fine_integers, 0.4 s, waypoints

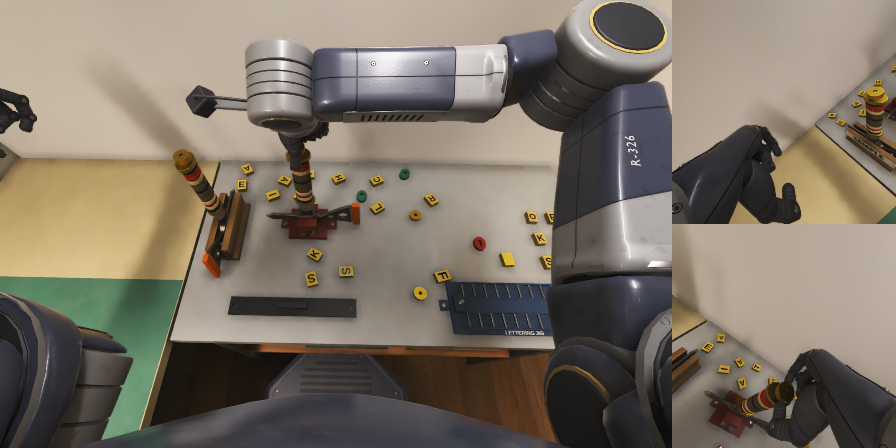R 467 74 1020, 0 0 -100, 100 -1 0, 17, tips 18 25 106, 17 68 108, 7 45 63, -10 43 56, -22 41 51. L 419 500 1078, -1 -9 -100, -98 18 0, 26, tips 16 -19 107, 16 -75 108, 6 -44 74, -10 -40 66, -21 -39 59. Base. Head 1 60. Camera 100 4 1404, 50 1 -87, 2 -100 0
46657,7449,101953,22353,22069,-59,1671,1813,2483,10633,1728,6775,10807,666,4532,6257,-998,4336,5565,-2186,4137,5107,41943,49957,107847,19731,-23553,916,2579,1641,-1874,10666,1639,-7542,10805,618,-4363,7419,-986,-3987,6598,-2112,-3921,5938,0,0,0,159,10469

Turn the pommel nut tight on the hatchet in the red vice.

46843,7458,102008,12290,28920,-40,2047,1709,2235,10635,1725,7067,10812,667,4400,7207,-991,4076,6298,-2091,3935,5759,41941,49888,107867,19737,-23560,902,2540,1616,-1911,10753,1683,-7535,10806,619,-4371,7387,-992,-3980,6598,-2080,-3925,5939,3,11,3,163,10468
